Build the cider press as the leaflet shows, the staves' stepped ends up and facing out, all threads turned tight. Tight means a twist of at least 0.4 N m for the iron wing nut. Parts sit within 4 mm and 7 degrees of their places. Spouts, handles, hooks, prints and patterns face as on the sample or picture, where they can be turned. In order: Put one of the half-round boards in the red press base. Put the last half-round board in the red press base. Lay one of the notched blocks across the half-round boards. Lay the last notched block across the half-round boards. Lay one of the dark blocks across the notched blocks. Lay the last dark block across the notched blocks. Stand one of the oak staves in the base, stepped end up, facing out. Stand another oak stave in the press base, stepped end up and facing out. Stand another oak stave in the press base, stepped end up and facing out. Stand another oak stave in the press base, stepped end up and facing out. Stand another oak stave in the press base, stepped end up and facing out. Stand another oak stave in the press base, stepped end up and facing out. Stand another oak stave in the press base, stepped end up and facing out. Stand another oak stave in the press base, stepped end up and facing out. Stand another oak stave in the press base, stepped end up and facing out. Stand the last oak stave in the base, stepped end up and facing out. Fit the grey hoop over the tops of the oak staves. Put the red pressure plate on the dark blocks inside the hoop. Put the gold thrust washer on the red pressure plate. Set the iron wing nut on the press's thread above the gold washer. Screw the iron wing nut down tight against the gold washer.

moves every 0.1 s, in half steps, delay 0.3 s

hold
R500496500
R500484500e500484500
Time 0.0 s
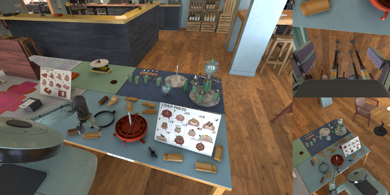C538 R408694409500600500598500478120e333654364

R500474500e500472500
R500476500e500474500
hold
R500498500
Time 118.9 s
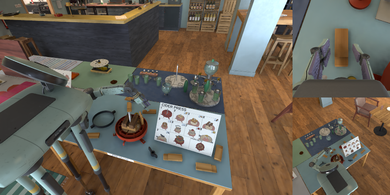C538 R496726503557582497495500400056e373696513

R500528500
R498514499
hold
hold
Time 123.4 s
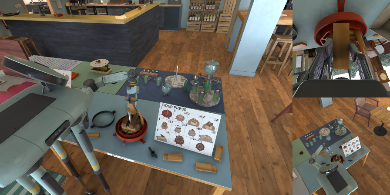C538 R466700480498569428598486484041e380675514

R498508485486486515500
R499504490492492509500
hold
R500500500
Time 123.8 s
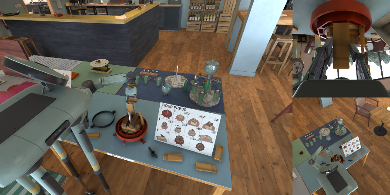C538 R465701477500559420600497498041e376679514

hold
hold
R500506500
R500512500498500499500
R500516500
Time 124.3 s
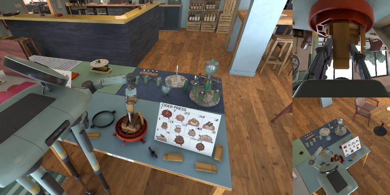C538 R465701476500558418600500501041e376679514

R500520500e496502500
R500522500e496502500
R500524500
R500526500
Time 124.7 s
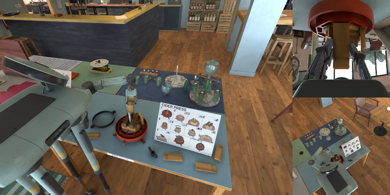C538 R465704476501557418600500501041e375681514

R500524500
hold
R500504500
hold
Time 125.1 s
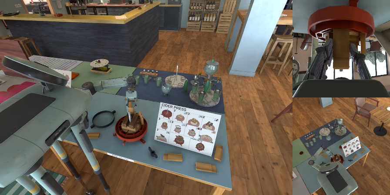C538 R465709476501557418600500501041e375683514

hold
R500502500500500500510
R500502500500500500505
hold
hold
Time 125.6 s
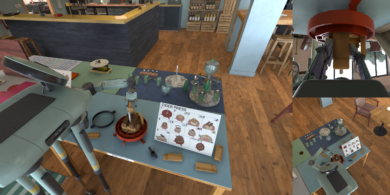C538 R465710476501557418600500501041e375683514

R500492512503500499500
R500478531
R498474543509500501500
R496480546522500502500
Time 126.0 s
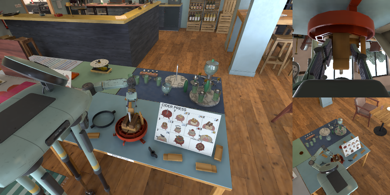C538 R465710476501557418600500501047e375683514

R492492540531498502500
R491500534536498503500e486444492
R489504533537498501500
R490506532537498501500
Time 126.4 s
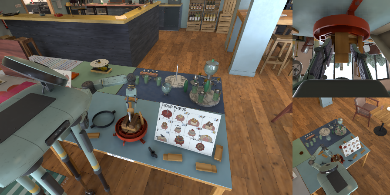C538 R464706486501568427600500501047e375676514

R489508533536498503509
R489510533536498503500
R489512533537498501500
R489514533537498501500e483458485
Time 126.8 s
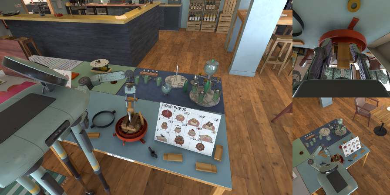C538 R462707493500586448600501503047e372665512

R488514532537498501500
R488516532536498503500
R488518535536498503500
R488520535536498503500e490494497
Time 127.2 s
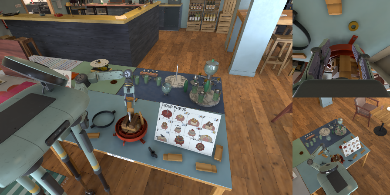C538 R459710500500595470600502505056e369657509

R489522533537498501500e490506501
R489522531537498501500e491502499
R489524531536496503500e495506501
R489526531536496503500e499506502
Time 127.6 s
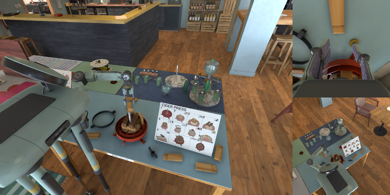C538 R457714507498600497600502507056e367655508

R491528530537498501500e501506503
R492528525537498501500e506514506
R493528519531498502500e509518508
R497526512527500502500
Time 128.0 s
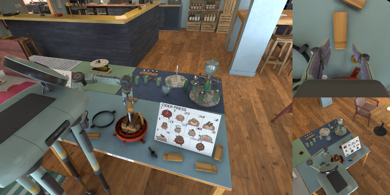C538 R454719514496597524600501509056e366656508

R499518506519500500500
hold
R500502500502500501500
hold
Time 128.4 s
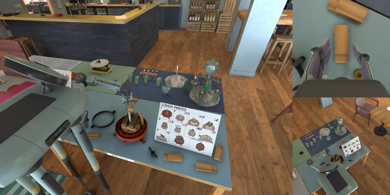C538 R453725518495589545599500510056e369658509

hold
R498522499
R498544499
R501544498
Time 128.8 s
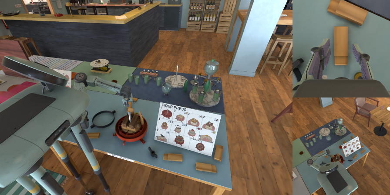C538 R453726518495588547599500510056e369658509

R501528498
R500514500
hold
R500500500
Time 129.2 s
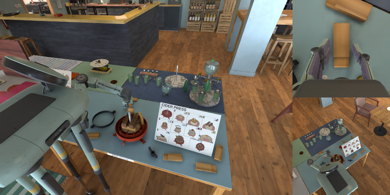C538 R453733518495588546599500510056e370662511

R500498500500500500460
R500500500500500500460
R500502500500500500460
R500502500500500500460
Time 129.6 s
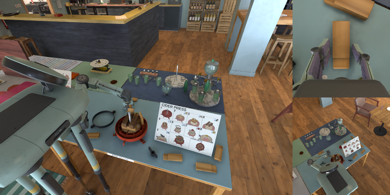C538 R453734518495588547599500510056e370662511

R500500500500500500490
R500500500500500500490
R500500500500500500490
hold
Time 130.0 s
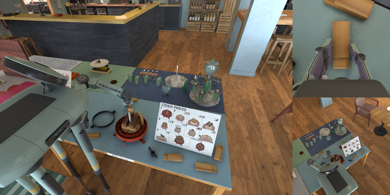C538 R453734518495588547599500510042e370663511

hold
hold
R499478497497498498500e491484495
R499456495489496496500e482480491
R497446486479494492500e470488491
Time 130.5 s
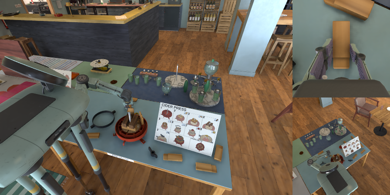C538 R453734518495588547599500510042e370663511

R495450478473492491500
R493452473468492490500
R492456470467492489500
R492458470467492489500
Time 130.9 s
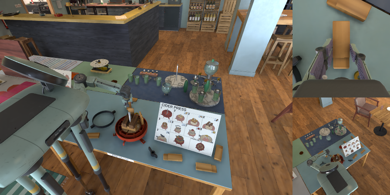C538 R453725515498593536599497514042e365660509

R492460467467490489500
R493462468467490489500
R493462468467492489500e474518496
R493460468467492489500e479518497
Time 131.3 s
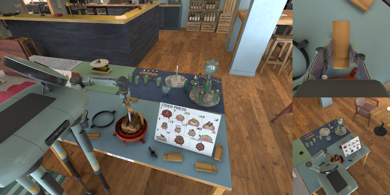C538 R451716508504599512597493521042e358664508

R493462468467490489500e480522498
R493464468465490488500e480526498
R493466468466490487500e477528496
R494470471468490488500
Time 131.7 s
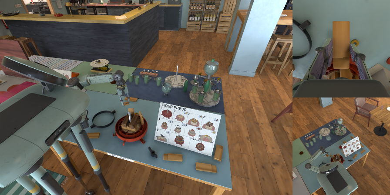C538 R450707501513599488595491530042e353668507

R495476469467490489500
R495480466467490489500
R493486465468490488500
R493492461468490488500
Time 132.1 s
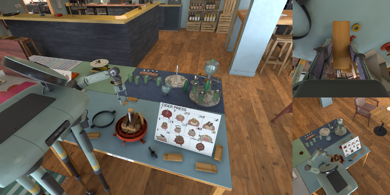C538 R448700494524591466591491540042e348675506

R494496459468490488500
R499502455468490488500
R499508451467492485500
R504514451469492486500e476570478
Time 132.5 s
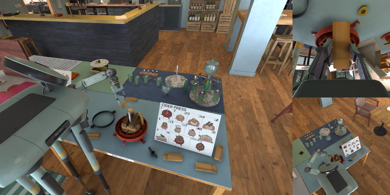C538 R447697485536576446587494550042e342685504

R508516451469492486500e479568476
R511516458472492488500
R510514471478494489500
R507510485487496495500
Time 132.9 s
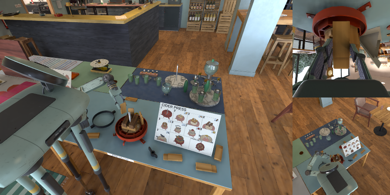C538 R448699476546559434583497556042e337701500

hold
hold
hold
R500504500
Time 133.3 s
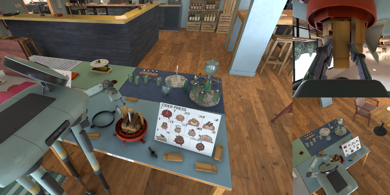C538 R449702470552546428581500559042e336709497

R501510498
R501516498501500498500
R500520500
R499524502
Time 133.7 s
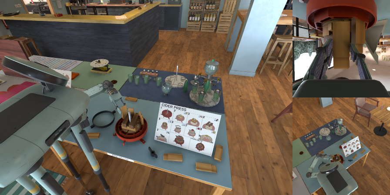C538 R449702470552547429581500559042e336709497

R500524500
R500524500
R500524500
R500514500
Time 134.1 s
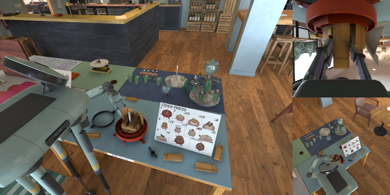C538 R449707470553546429581499559042e335712495

R500504500
hold
hold
R500500500500500500510
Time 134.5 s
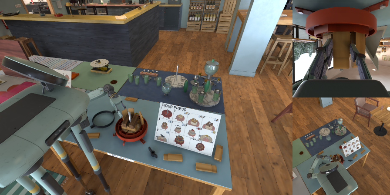C538 R450711470553547429581499559042e335714494

R500500500500500500505
hold
hold
R493494512
R480482530501500503500
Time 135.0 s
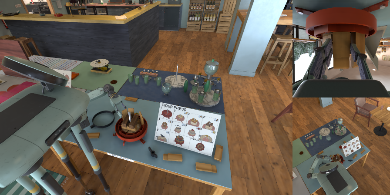C538 R449711470553547429581499559047e335714494

R478478557505494508500
R487486583511484513500e489450510
R497496603513478517500e493438515
R505504608514476520500e505440519
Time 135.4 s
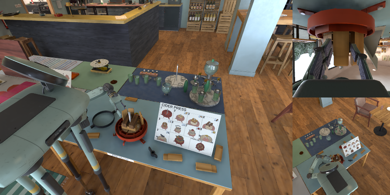C538 R447708475552548429580500559047e333711494

R510512611514474520509e509442520
R513516610515474518500
R513520610515476518500
R514524609514476520500
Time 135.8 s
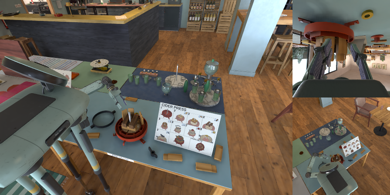C538 R446708497555561443569504572047e334698498

R513528606514476520500e528456519
R512532608515474518500e534460521
R512536608516474519500e537466520
R513542603516474519500e538468518
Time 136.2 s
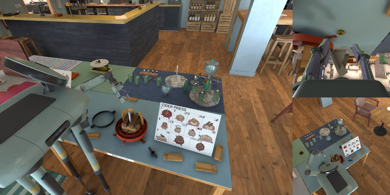C538 R449712521555573459555505583056e340689503

R511544586515476518500
R506542560513478517500
R502532532510484511500
R503516511
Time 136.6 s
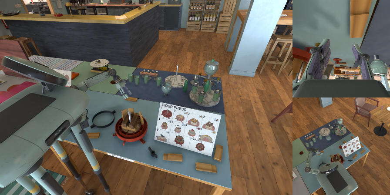C538 R451720543549584477538503592056e348682507

R501506503
R500502500502500501500
hold
hold
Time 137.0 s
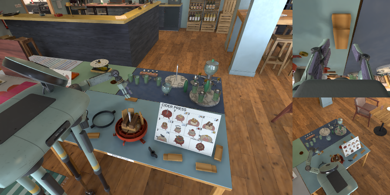C538 R452725550545588486530500595056e350682508

R501524498
R501544498
R500544500
R500530500
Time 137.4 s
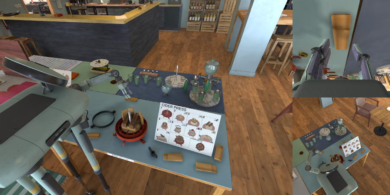C538 R452726550545588486530500595056e349682508

hold
R500504500
hold
R500500500500500500460
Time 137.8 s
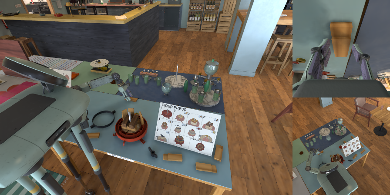C538 R452734549545588486530500595056e349686508

R500500500500500500460
R500500500500500500460
R500500500500500500460
R500500500500500500460
R500500500500500500490
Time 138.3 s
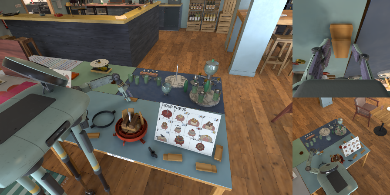C538 R452734549545588486530500595047e349686508

R500500500500500500490
R500500500500500500490
hold
hold
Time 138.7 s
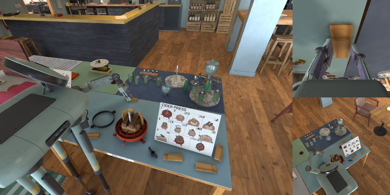C538 R452734549545588486530500595042e349686508

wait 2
R497474498501500503500
R488448493501500505500e497456498
R467428480503500511500
R448422471505500515500
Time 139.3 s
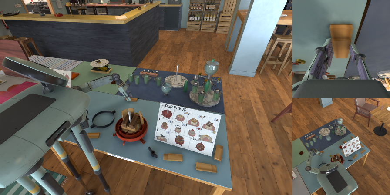C538 R451733549544589486530500595042e349685508

R434418465506500517500
R432420462503502518500e463430468
R430424461503502518500
R427424459503500518500
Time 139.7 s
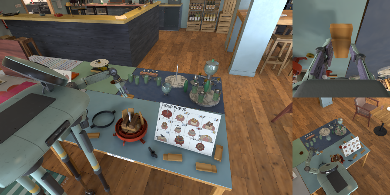C538 R441716544535593490529499596042e343672504

R425426457504500516500
R427428459504500516500
R427428459503500518500
R424428459503502518500e472446450
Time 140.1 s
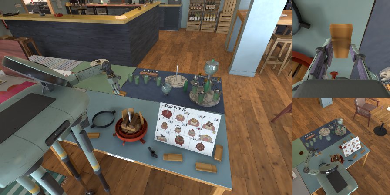C538 R426700535523597494530499595042e335659495

R424428459504502516500e470446445
R429430460504500516500
R437440465502500515500
R449452472502500513500
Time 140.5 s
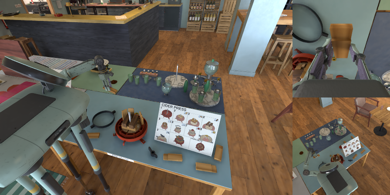C538 R410684526511599497530499595042e328647484

R470472484
hold
hold
hold
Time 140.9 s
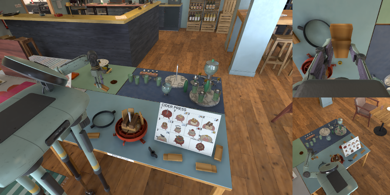C538 R399674519503600500530499595042e324642476

hold
B499499500
B499497500
B498494500
B497492500
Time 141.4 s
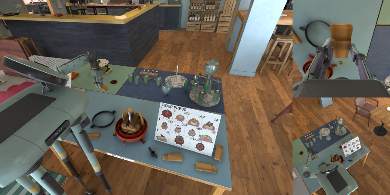C538 R399674519502600499530500595042e324642476

B497490500
B496488500
R500500500 B495486500
B494484500
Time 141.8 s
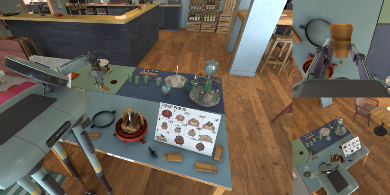C538 R402674517503600499530500595042e327642474

B494482501
B493480501
B492478500
B492476500
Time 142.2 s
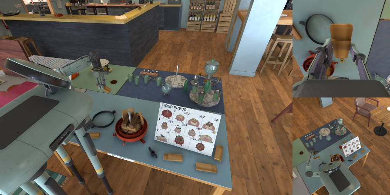C538 R408674513503600499530500595042e333642470

B491474500
B490472500
B490470500
B490469501
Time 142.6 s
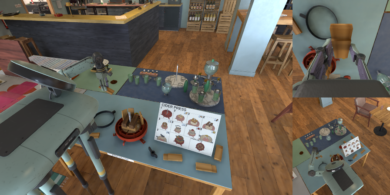C538 R416674506502600499530500595042e341642463

B489467501
B488466500
B487464500
B487462500
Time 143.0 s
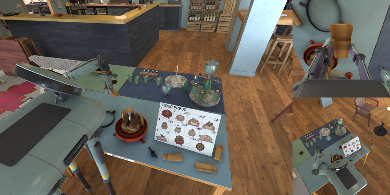C538 R427674498502600499530500595042e352642454

B487461500
B486460501
B486460501
B485458500
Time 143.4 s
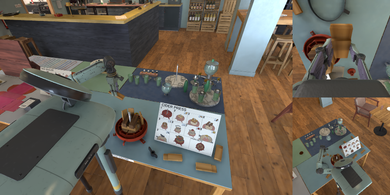C538 R441674487503600499530500595042e366642444

B485457500
B485456500
B485455501
B484455501
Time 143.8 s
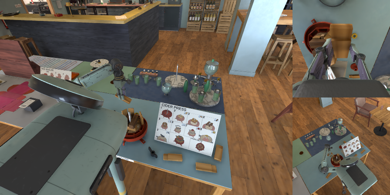C538 R456674475503600499530500595042e381642432

B484455501
B484454500
B484453500
B484454500
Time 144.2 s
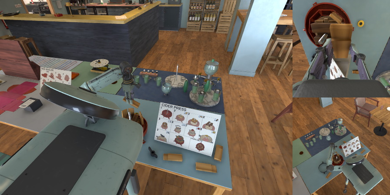C538 R472674463502600499530500596042e397642419

B484454501
B484454501
B484454500
B484454500
